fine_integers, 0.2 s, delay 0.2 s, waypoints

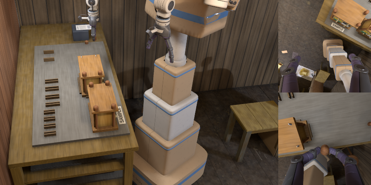R 293 -407 215, 0 0 -100, -66 -75 0, 18, tips 0 -17 145, 0 18 146. L 360 195 418, 0 0 -100, 0 -100 0, 126, tips 0 75 146, 0 -74 147. Base. Camera 1336 1091 1205, -55 -57 -61, -74 67 4
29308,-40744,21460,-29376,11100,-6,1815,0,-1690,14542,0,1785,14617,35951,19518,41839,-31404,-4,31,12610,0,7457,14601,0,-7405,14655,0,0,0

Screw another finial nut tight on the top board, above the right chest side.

32572,-35611,22460,-31420,-58,5,400,0,-431,14071,0,-59,13820,36014,19489,41791,-31418,-7,16,12610,0,7457,14601,0,-7405,14655,-2,-2,1
